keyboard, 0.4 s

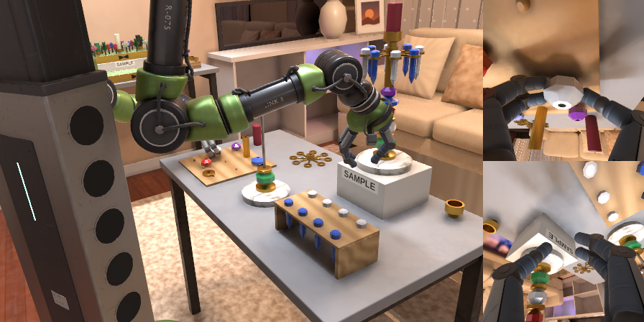R 250 358 828, 4 94 34, -99 0 11, 31, tips 0 -24 146, 12 24 147, -12 24 147. L -127 528 1352, 42 90 3, -10 1 99, 38, tips 0 28 129, 12 -28 131, -12 -27 131. Base. Camera 538, -3 39 92, 100 7 0

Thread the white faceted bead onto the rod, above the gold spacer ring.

L> d1 r24 s2 x15
